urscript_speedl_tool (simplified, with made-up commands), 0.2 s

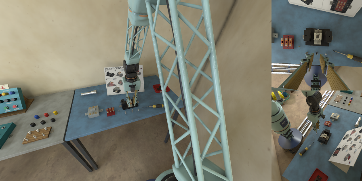R -32 607 607, 0 100 1, 97 0 24, 30. Base. Head -20 38. Camera 725, 0 61 79, 100 0 0

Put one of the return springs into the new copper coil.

speedl(in_tool([-0.023, 0.000, 0.121, 0.01, 0.00, -0.33]), a=5)
rq_move(212)
set_base([0.000, 0.000, 0.00])
set_head([0.00, 0.00])
